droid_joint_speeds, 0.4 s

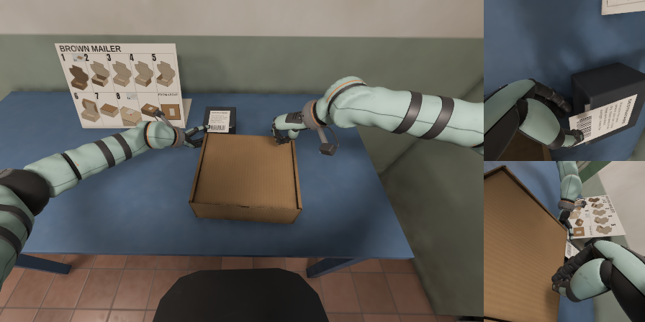R joints 70 66 -66 117 87 -54 17, 476 -120 187, 17 -2 -99, 44 90 5, 0, tips 12 34 103, 18 42 105, 3 41 105. L joints 56 45 -65 75 -95 31 -38, 621 102 76, 58 -81 -5, 3 -4 100, 29, tips 13 -18 105, 17 -60 105, 3 -60 105. Torso joints 274. Base. Head -2 49. Camera 120 -3 592, 58 -2 -81, -3 -100 0

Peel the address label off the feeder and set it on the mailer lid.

[0.00, 0.00, 0.00, 0.00, 0.00, 0.00, 0.00, 1.00, 0.000, 0.000, 0.000, 0.000, 0.000, 0.000, 0.000, 0.000, 0.000, 0.02, -0.04, -0.01, -0.05, 0.00, 0.01, 0.00, 0.67, 0.000, -0.007, 0.000, 0.000, 0.005, 0.000, 0.000, 0.005, 0.000, 0.000, 0.000, 0.000, 0.000, 0.00, 0.00]
